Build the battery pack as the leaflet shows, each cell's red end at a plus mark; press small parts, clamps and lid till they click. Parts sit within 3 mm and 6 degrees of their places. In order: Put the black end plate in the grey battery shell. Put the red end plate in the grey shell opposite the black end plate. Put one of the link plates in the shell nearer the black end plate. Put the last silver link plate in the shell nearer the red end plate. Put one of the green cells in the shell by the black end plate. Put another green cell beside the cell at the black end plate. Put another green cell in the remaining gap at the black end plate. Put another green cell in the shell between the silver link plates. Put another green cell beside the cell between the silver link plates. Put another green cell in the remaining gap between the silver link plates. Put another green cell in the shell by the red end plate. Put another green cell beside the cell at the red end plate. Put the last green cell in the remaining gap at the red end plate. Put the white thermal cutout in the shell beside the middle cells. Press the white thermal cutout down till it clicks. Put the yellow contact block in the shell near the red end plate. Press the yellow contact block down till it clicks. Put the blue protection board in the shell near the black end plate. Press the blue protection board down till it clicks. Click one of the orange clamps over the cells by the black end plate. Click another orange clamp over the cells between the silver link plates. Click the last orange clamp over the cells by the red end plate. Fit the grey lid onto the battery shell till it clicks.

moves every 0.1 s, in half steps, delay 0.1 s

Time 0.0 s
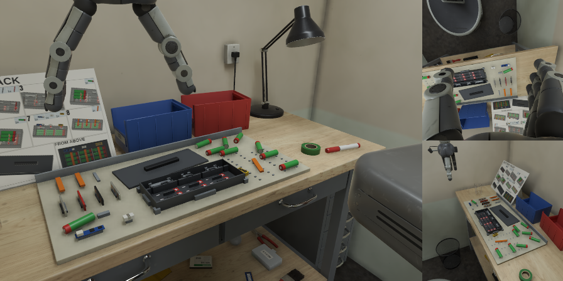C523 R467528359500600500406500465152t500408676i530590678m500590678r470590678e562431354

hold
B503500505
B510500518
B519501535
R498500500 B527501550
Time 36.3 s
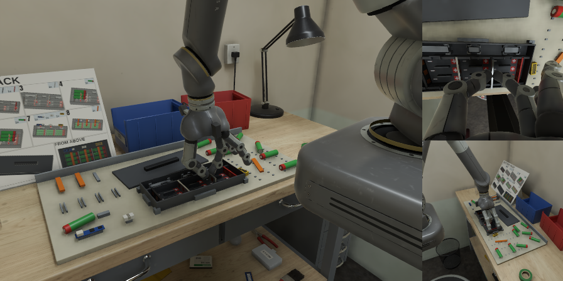C523 R497597425508599512584486553000t500487676i530607671m500510679r470603672e515446368

R503502496
R502502498496500497500
R500502502492500497500
R500506502492500497500
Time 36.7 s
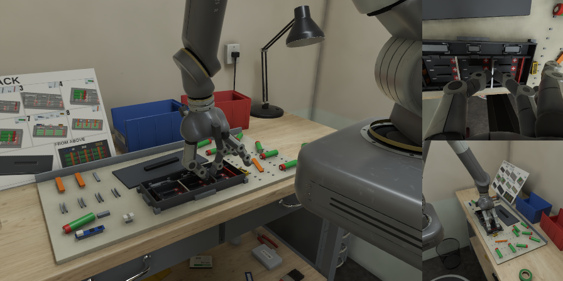C523 R497598425510599510584486553000t500487676i530607671m500510679r470603672e514446368

R500510502t500505498i500504497m500493497
R500512502498500498500t500502499i500501499m500498499
R500510502t500499500i500501500m500501500
R500506502t500498500m500502500
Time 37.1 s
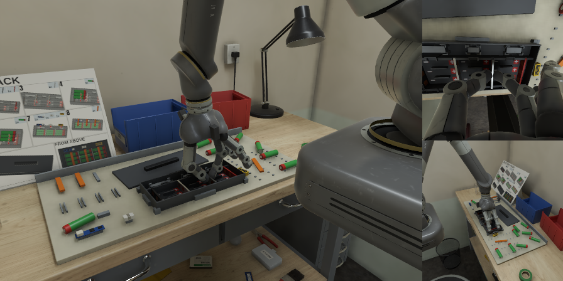C523 R497600425511599507583486553000t500487676i530606672m500510679r470603672e512448371

R500502500t500496500m500503500
Rt500495500i500501500m500504500
hold
Rt500499500i500508494r500511494
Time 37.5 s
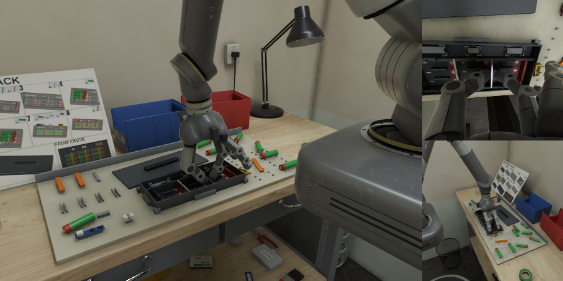C523 R497601425511599507583486553009t500482676i530608670m500514679r470603672e512449371

Rm500501499r500516490
Ri500514489r500516489
Ri500513490r500511491
Rr500507494
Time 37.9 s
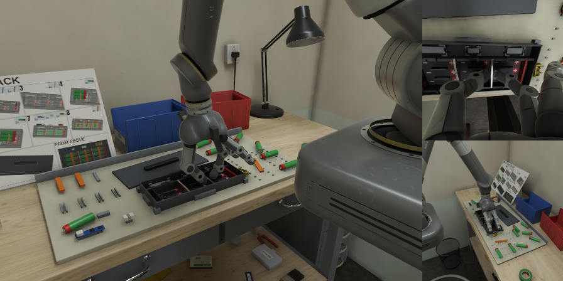C523 R497601425511599507583486553010t500482676i530616664m500515678r470620661e512449371

Ri500508493
Rr500503498
Ri500504496
R500498500i500504496
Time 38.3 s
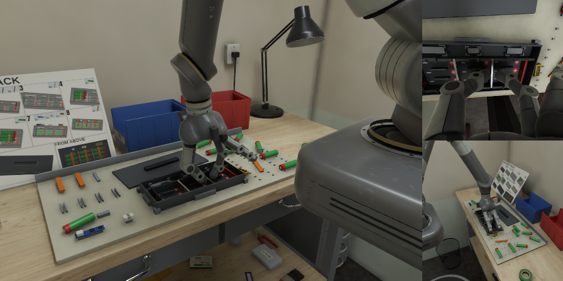C523 R497601425511599507583486553010t500482676i530621660m500515678r470625657e512449371

R500492500
R498484498t500496499i500505496m500504500r500502498
R485470490500508500500t500494499m500507500
R467460479500520500500t500494500i500503497
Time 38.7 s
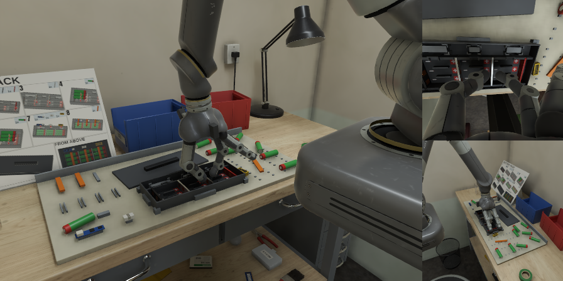C523 R496598425511599507584486553012t500481676i530623658m500517678r470623659e513448370

R435460460500534502500
R410468442498548502500
R397480432498556502500
R393492431500558502500
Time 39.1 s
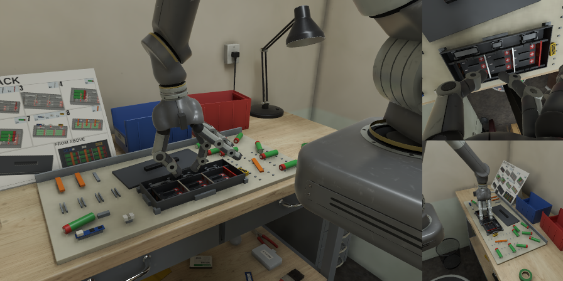C523 R477589413512599503597488520022t500476676i530625657m500522678r470623659e510449356

R391498429499560504500
R391504429499560504500
R391512429499560504500
R391520431499558504500
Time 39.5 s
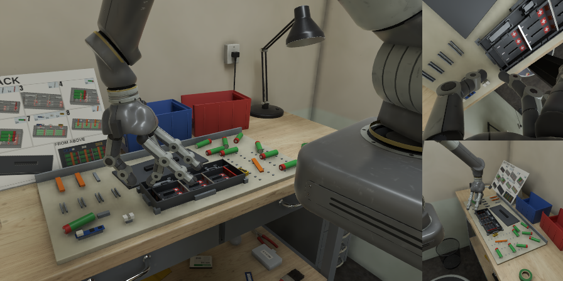C523 R456590399510599499597490479022t500476676i530625657m500522678r470623659e504457346

R395528434501556504500
R404530437501552504500
R428524453499540504500
R456516471499524504500
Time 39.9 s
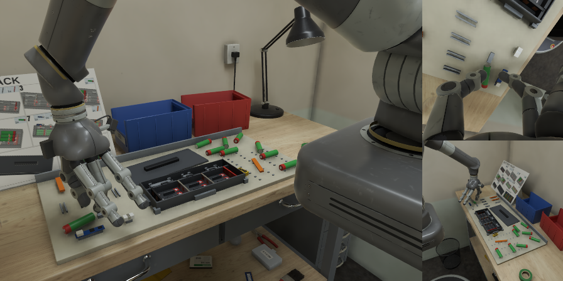C523 R433596383508600496579491439022t500476676i530625657m500522678r470623659e494474335

R479506489499512504500
hold
hold
hold
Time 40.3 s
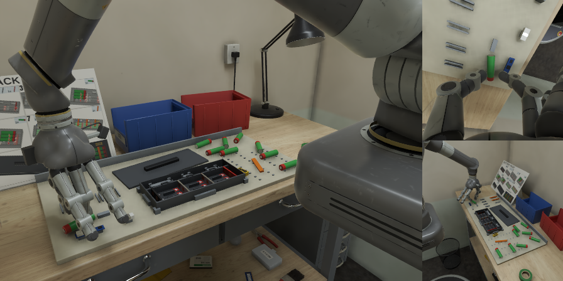C523 R430597381506600495576492435022t500476676i530625657m500522678r470623659e493476334

R502500502
hold
R501500504
hold
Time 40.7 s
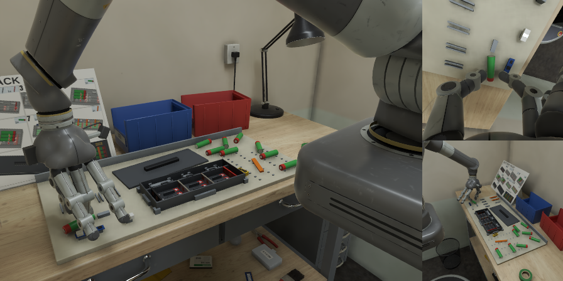C523 R430597382506600495576493435022t500476676i530625657m500522678r470623659e493475334

hold
hold
R500506498
R500514498
R500520500
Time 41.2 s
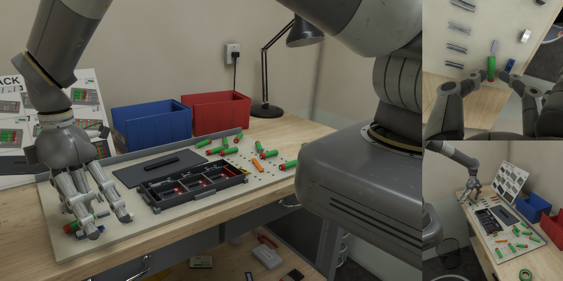C523 R430598382506600495576493435022t500476676i530625657m500522678r470623659e493476334

R500520500
R500518500
R500512500502498500500t500505500m500496500r500502498
R500506500m500495500
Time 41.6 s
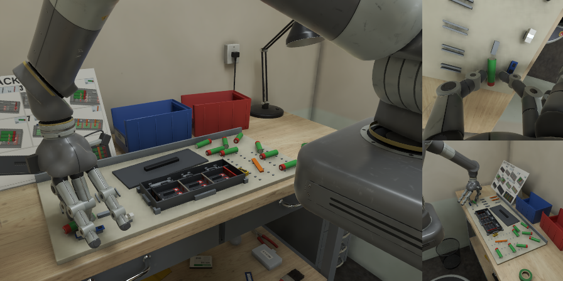C523 R430602382506600495576492435022t500476676i530625657m500522678r470623659e491478334

Rt500506500m500495500
Rt500501500m500495500r500502498
Rm500495500
Rt500503499i500499501m500497499
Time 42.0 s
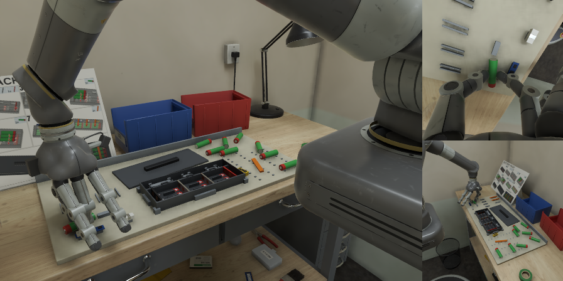C523 R430602382506600496576493436013t500481676i530625657m500517678r470622659e491479334

Rt500506498i500496504m500494498r500500499
Rt500509497i500493506m500492496r500495504
R500498500t500508497i500493506r500492506
R500492500i500492506m500491496r500493505
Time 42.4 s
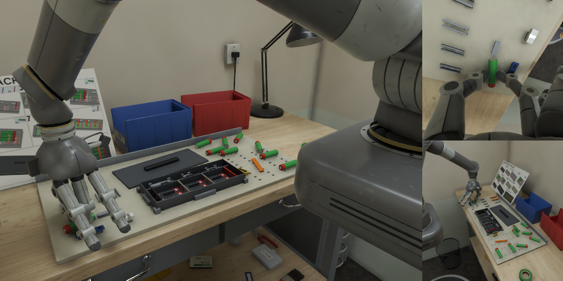C523 R430602382506600496576493436011t500481676i530622660m500516678r470618663e491479334

R502482500500498500500i500492506r500496503
R509468505500486500500i500492506m500491497r500499501
R518458513500470500500i500492505
R531456521498444500500i500492505
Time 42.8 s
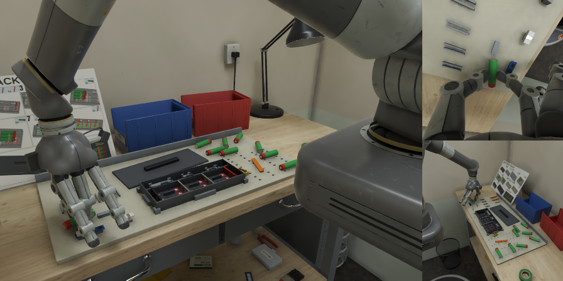C523 R431597383506600496581493442010t500482676i530611668m500516678r470608670e494473335

R542462529498420500500i500492505
R550476534500408500500i500492505r500499500
R553490534500404498500
R554496532500402498500
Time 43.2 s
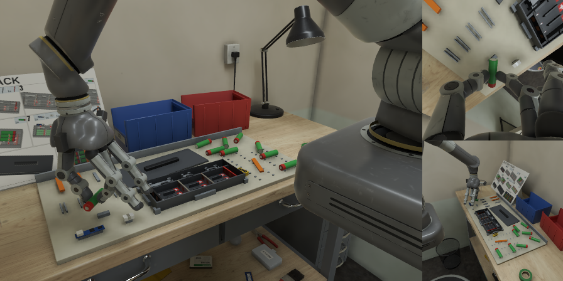C523 R441591389507600500600493500010t500482676i530602674m500516678r470607671e501461343

R553498534500402498500i500499500r500495503
R553498534500404500500r500493504
R553498534500404500500
R553500534500402498500i500498501
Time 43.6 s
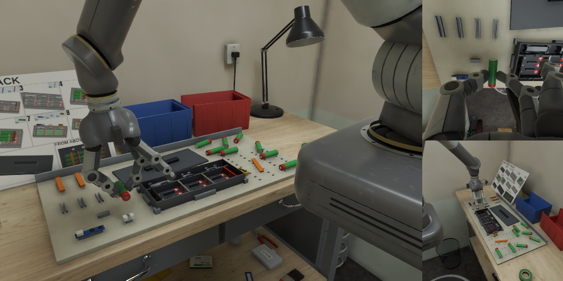C523 R453590397505600505573493568010t500482676i530599675m500516678r470602673e508451354

R553502534500402498500i500497501r500497501
R553506534500404500500
R553510534500404500500i500497501r500497501
R553512534500406500500i500498501r500497501
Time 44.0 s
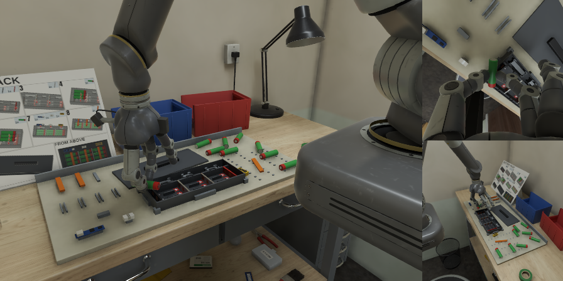C523 R463591403501600507515493599010t500482676i530597675m500516678r470599675e514446363

R548514531500414500500
R537512524500436498500
R522506515500460498500
R511502508500482500500
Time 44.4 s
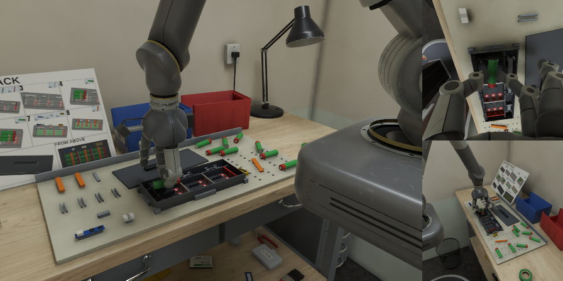C523 R473594410497600507453493588010t500482676i530595676m500516678r470596676e521443376

R504500503500496500500
hold
hold
hold
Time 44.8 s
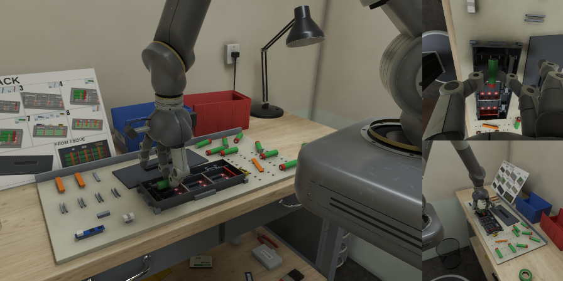C523 R474594411496600507446493584010t500482676i530595676m500516678r470596676e522442377

hold
hold
R498500498
hold
hold
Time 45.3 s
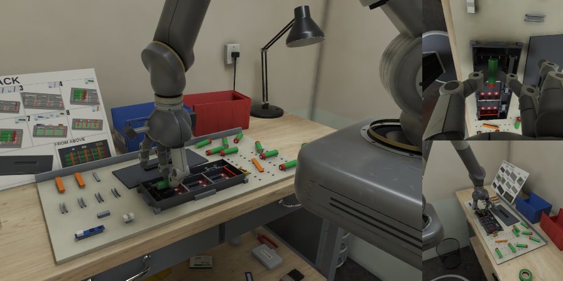C523 R474595411497600506446493584010t500482676i530595676m500516678r470596676e522442377

hold
R502506500498498502500
R502512498
R502516498
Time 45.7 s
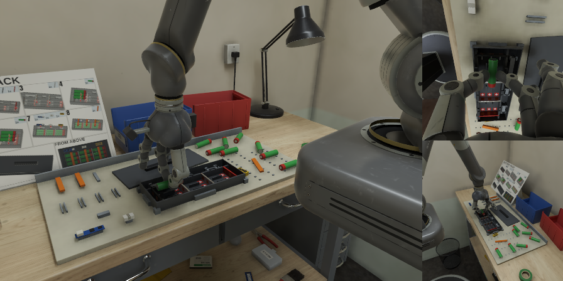C523 R474596411496600505445493583010t500482676i530595676m500516678r470596676e522443379

R500516498t500505498m500493497r500499500
R500510500t500502499m500498499
R502506502t500499500m500501500r500501500
Rt500498500m500502500r500501500
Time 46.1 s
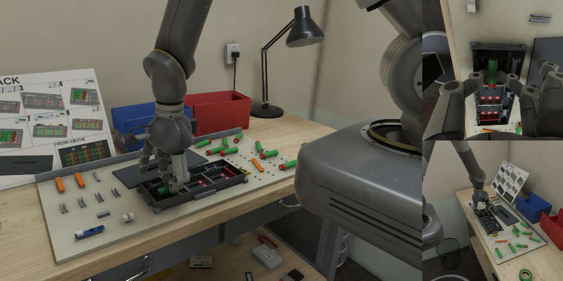C523 R475599411496600506445493583011t500482675i530595676m500517678r470595676e520444379

Rt500497500m500502500
Ri500515492m500503500r500514493
R500500500t500498500i500517491r500519489
Ri500517490r500522486
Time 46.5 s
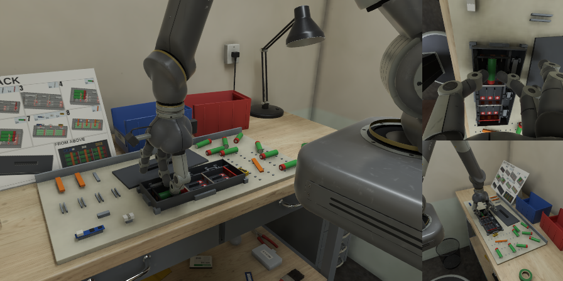C523 R475599410496600505445493583016t500480676i530602673m500519678r470603673e520444380

Rt500499500i500515489
Ri500513490r500510492
R500494500i500510492r500506495
R502486502500502500500t500495500i500506495m500504500r500504496
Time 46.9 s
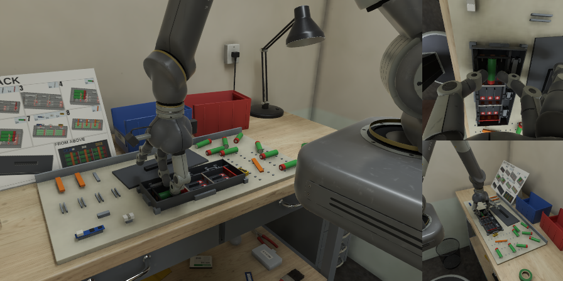C523 R475599410496600505445493583018t500479676i530621661m500520678r470621660e520444379

R510476514500512500500t500487500m500513500
R520468531500524500500t500479500m500521500r500501499
R535466560498542500500t500478500m500522500
R552472585498560498500r500503497
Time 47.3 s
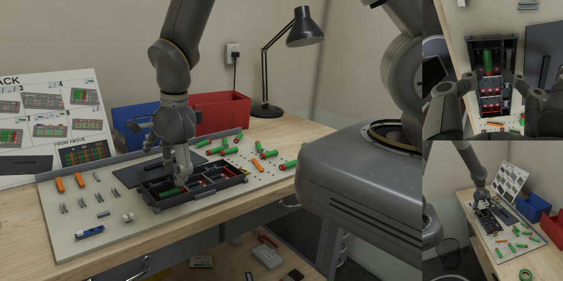C523 R479592418497600506462493592053t500462676i530624657m500538678r470622660e525441379

R558484598498568500500r500504497
R560494600498572500500
R563500603498574498500t500498500
R561502604500574498500r500501499
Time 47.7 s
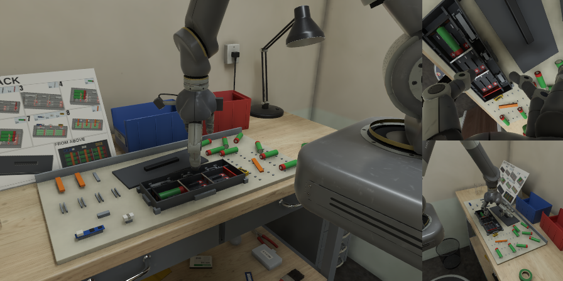C523 R491590437500600505509495599068t500453676i530624657m500545678r470624658e526441384

R561510604500574500500t500499500
R561518602500572500500
R562526598500570500500
R555528591500564502500
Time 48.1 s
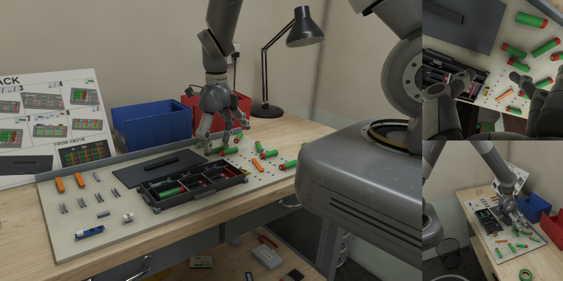C523 R506593462503600503567496574069t500453676i530624657m500545678r470625657e522450398

R540522569500548502500
R528514543502530500500
R511506518502512500500
R503500505
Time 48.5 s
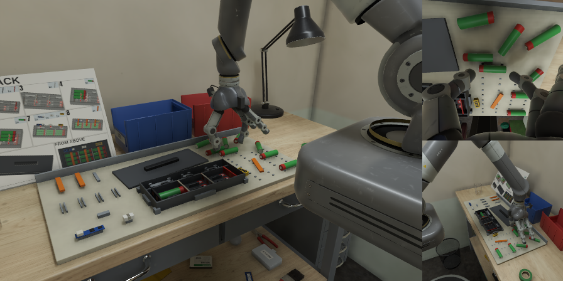C523 R512597473503600501584497555069t500453676i530624657m500545678r470624657e521455405

hold
hold
hold
hold
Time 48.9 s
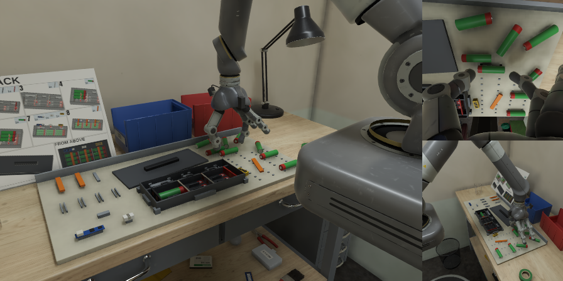C523 R512597473503600502584497555069t500453676i530624657m500545678r470624657e521455405

R500506500
R500512500
R500518500
R500520498500502500500
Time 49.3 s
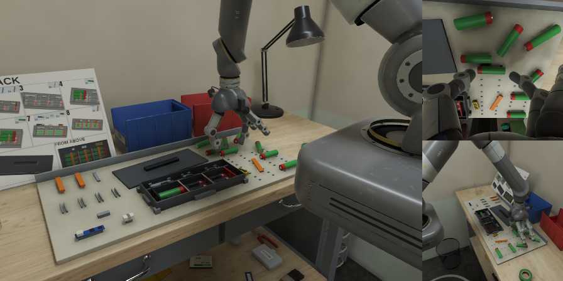C523 R513599473503600502584497555069t500453676i530624657m500545678r470624657e520457406

R500516498
R498510500t500504500m500496500
Rt500505500m500495500
R500502500
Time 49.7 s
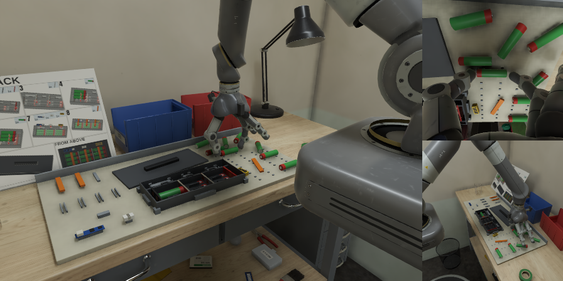C523 R512602473503600502584497554067t500454676i530624657m500544678r470624657e520458407

Rt500499500m500495500
Rt500501500m500498500
Rt500505499i500497503m500494499r500496503
R500498500t500507499i500493506m500492499r500493506
R500492500r500493506
